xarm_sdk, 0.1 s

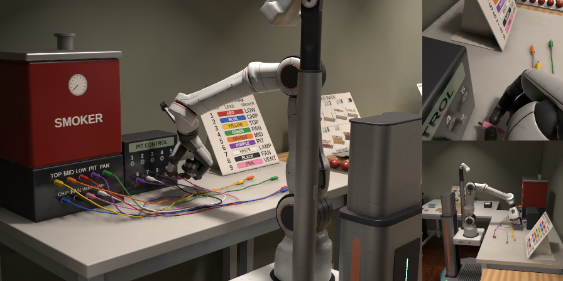R 601 -24 39, 43 23 -87, -3 -96 -27, 0, tips 25 52 154, 26 79 157, 10 64 91, -14 60 81, -31 59 73. Base. Camera -844 1197 522, 71 -68 -18, -69 -72 0
arm.set_servo_cartesian([600.8, -23.8, 38.9, -162.6, -24.2, -9.2])
arm.set_gripper_position(0)
arm.move_thumb(25.3, 52.1, 154.4)
arm.move_index(25.8, 79.3, 157.4)
arm.move_middle(9.5, 63.8, 90.9)
arm.move_ring(-14.0, 60.1, 80.5)
arm.move_little(-31.0, 58.7, 73.0)
base.move(0.0, 0.0, 0.0)

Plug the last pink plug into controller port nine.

arm.set_servo_cartesian([608.1, -24.3, 39.6, -163.4, -20.0, -6.9])
arm.move_thumb(26.1, 56.3, 152.4)
arm.move_index(26.1, 75.9, 155.9)
arm.move_middle(9.5, 63.9, 91.1)
arm.move_ring(-14.1, 60.1, 80.5)
arm.move_little(-30.4, 58.7, 73.1)
